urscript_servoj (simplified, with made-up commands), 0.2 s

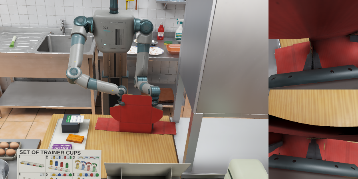R joints 59 6 -97 85 40 -68 97, 587 111 26, 33 17 -93, -9 -97 -21, 0. L joints 11 -4 13 104 -1 -98 -19, 571 282 18, 29 -3 -96, -12 -99 0, 3. Torso joints 927. Base. Camera 2089 94 1264, -85 3 -53, 2 100 3
right: servoj([1.0343, 0.1085, -1.6903, 1.4893, 0.6938, -1.1813, 1.6942])
right: rq_move(255)
left: servoj([0.1904, -0.0738, 0.2190, 1.8217, -0.0156, -1.7067, -0.3382])
left: rq_move(249)
set_torso([0.927])
set_base([0.000, 0.000, 0.0000])

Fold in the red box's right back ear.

right: servoj([1.0352, 0.1074, -1.6893, 1.4828, 0.6889, -1.1799, 1.6952])
right: rq_move(254)
left: servoj([0.1835, -0.0691, 0.2194, 1.8005, -0.0040, -1.6872, -0.3518])
set_base([0.000, 0.000, -0.0001])
